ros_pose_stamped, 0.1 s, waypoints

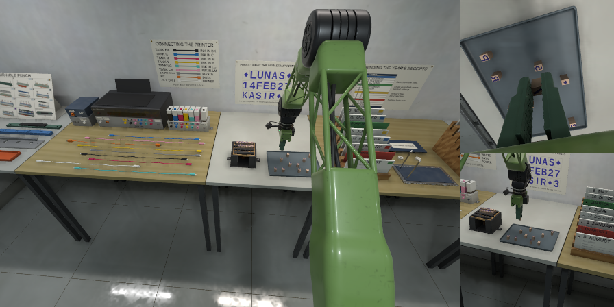R 920 1 86, 0 0 -100, 100 1 0, 13. Base. Camera 25 201 794, 76 5 -64, 7 -100 0
pose: {position: {x: 0.9204, y: 0.0011, z: 0.0859}, orientation: {x: 0.704, y: 0.710, z: 0.000, w: 0.001}}
gripper: {position: 0.0127}
base: {forward: 0.0000, left: 0.0000, turn_left: 0.000}

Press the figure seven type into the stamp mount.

pose: {position: {x: 0.9213, y: 0.0498, z: 0.1062}, orientation: {x: 0.708, y: 0.706, z: -0.001, w: -0.002}}
gripper: {position: 0.0000}
base: {forward: 0.0000, left: -0.0007, turn_left: 0.000}
